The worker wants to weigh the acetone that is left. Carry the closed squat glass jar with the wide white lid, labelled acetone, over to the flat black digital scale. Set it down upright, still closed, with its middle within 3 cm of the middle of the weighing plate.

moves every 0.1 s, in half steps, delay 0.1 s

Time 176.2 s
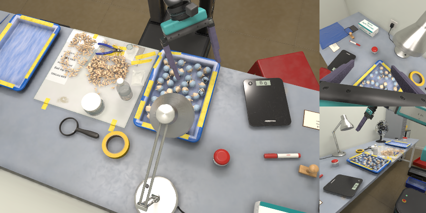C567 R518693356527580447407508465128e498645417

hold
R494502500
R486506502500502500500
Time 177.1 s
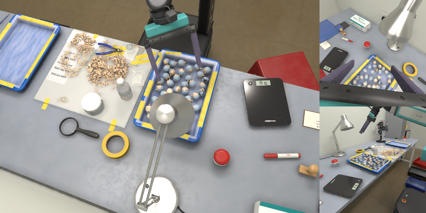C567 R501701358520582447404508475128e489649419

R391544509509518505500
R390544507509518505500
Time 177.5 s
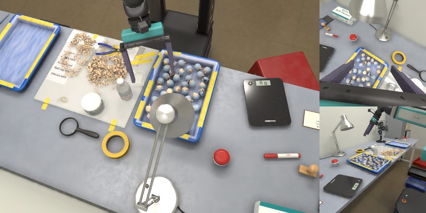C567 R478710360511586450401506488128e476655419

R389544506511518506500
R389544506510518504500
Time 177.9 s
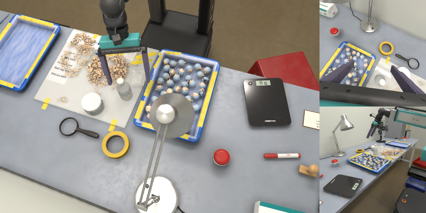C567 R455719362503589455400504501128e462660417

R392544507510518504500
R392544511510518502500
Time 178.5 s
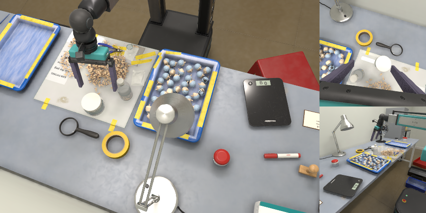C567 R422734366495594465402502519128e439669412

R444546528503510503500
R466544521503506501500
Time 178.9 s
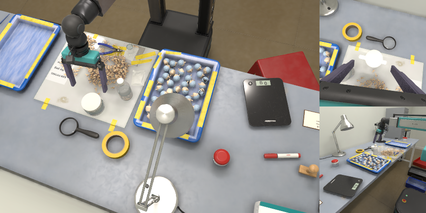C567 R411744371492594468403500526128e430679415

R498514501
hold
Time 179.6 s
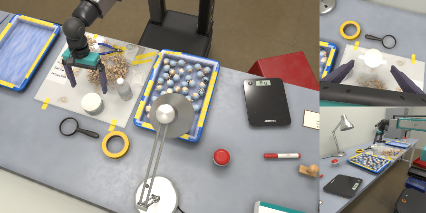C567 R411746371492594468404500526128e429680415

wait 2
R499502498
R500510494
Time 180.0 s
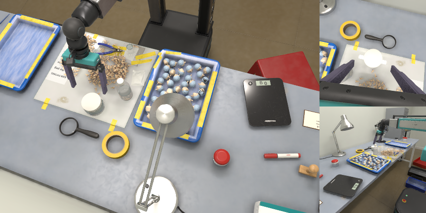C567 R411746371492594468404500526128e429680415

R502522488
R499542481501500502500
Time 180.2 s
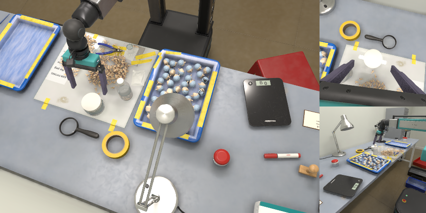C567 R411747370492594468404500526128e429681415

R497560477
R494572475
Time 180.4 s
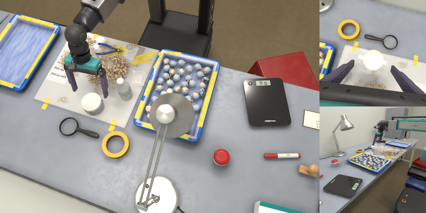C567 R411752368491594468404500526128e429684413

R494574475500502500500
R493564479
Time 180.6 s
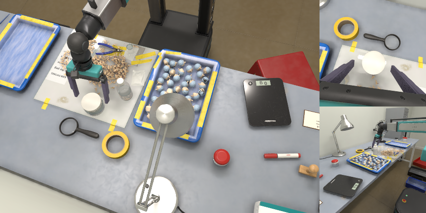C567 R410760365491594468404500526128e429690410

R495552483
R495536489
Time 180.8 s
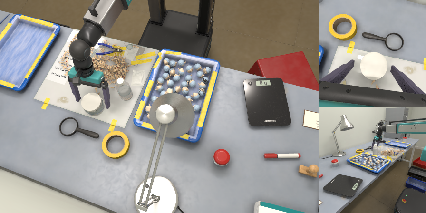C567 R409768363491594468404500527128e428698407

R499522492
R498510496
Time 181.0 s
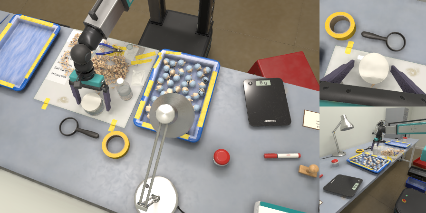C567 R409770362491594468404500527128e428700406

R499502498
hold
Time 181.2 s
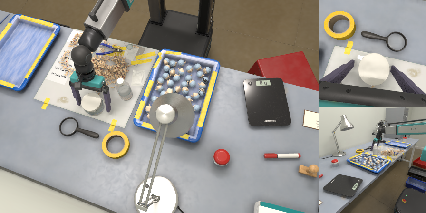C567 R409771362491594468404500527128e428701406

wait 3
R501498502
hold
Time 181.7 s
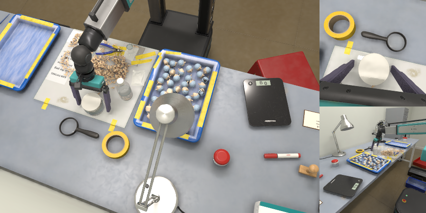C567 R409770362491594468404500527128e428701406

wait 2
R500500500500498500460
R500500500500498500460
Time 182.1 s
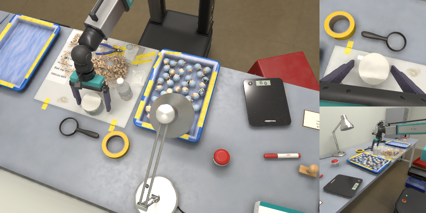C567 R409770362491594468404500527128e428701406

R498500501500500500460
hold
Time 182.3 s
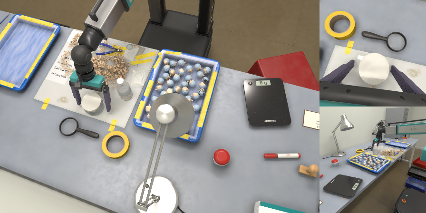C567 R409770362491594468403500526128e428701406

R500500500
R500500500500500500460
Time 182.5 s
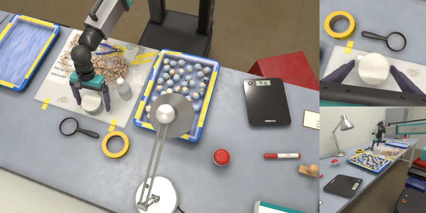C567 R409770362491594468404500527114e427701406

R500500500500500500460
R500500500500500500490
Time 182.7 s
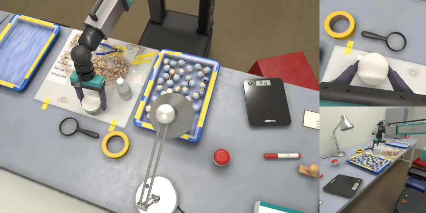C567 R409770362491594468404500527089e427701406

R500500500500500500490
R500500500500500500490
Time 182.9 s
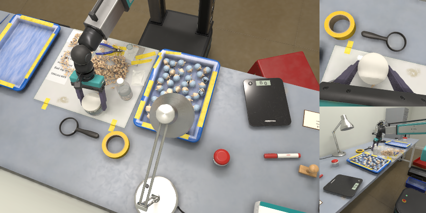C567 R409770362491594468404500527089e427701406

hold
hold
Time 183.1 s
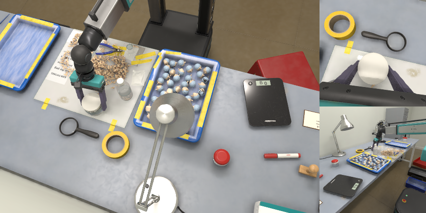C567 R409770362491594468404500527089e427701406

hold
hold
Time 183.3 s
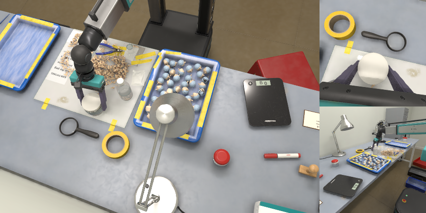C567 R409770362491594468404500527089e427701406

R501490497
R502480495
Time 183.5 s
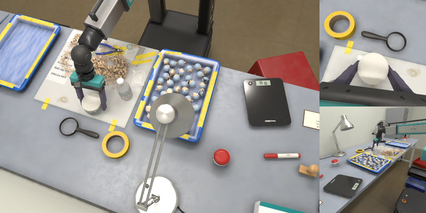C567 R409770362491594468404500527089e427701406

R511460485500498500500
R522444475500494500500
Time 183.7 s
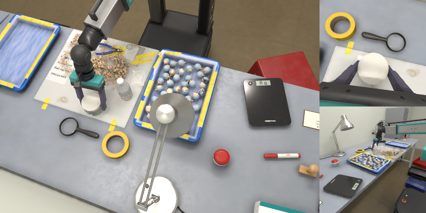C567 R409769361491594468404500527089e428699406

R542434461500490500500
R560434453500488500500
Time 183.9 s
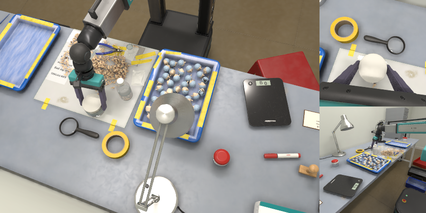C567 R411763359491594468403500525090e429695404

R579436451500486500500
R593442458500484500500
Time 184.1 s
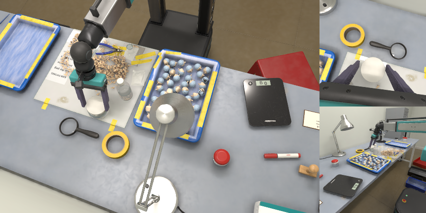C567 R417756354493594468402499521091e433689399

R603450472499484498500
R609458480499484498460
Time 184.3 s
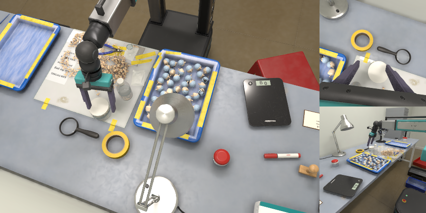C567 R427750350494594468401499515086e440684395

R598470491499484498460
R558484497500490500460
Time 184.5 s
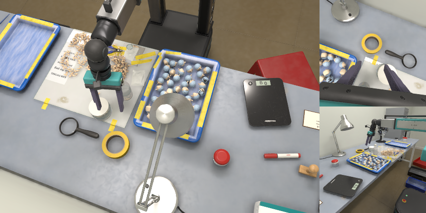C567 R438745348496594467400499510079e448680394

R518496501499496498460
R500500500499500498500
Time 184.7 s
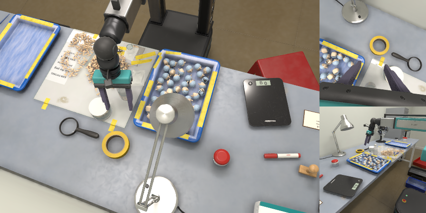C567 R445743347497594467400499506079e454678394

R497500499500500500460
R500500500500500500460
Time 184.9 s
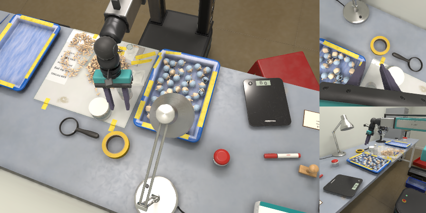C567 R445743347498594467400500506029e454678394

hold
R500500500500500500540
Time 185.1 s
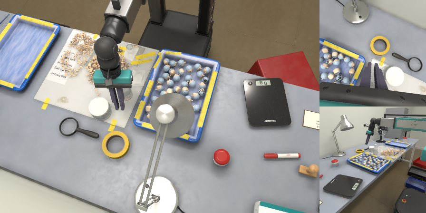C567 R445743347498594467400500505000e454678394

R495500504500500500540
R488500507500502500540
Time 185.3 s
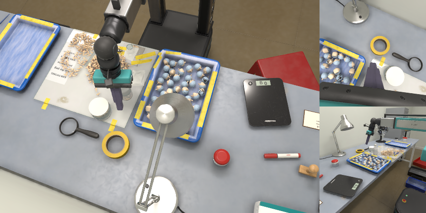C567 R445743347498594467400500505000e454678394

R475502517500504500540
R461504525500506500540
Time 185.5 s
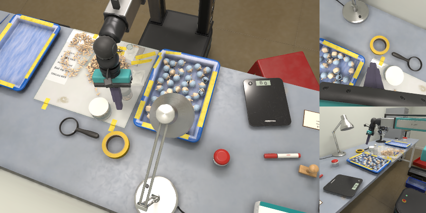C567 R444743348498594467400500506000e453678395

R446506536500510500540
R431508542500512500540
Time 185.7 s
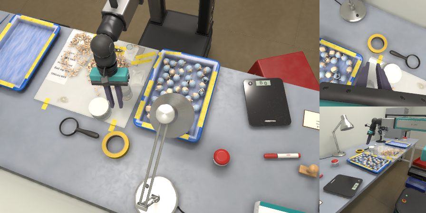C567 R439744351497594467400500509044e448679399

R429510543500512500540
R433508541500512500540
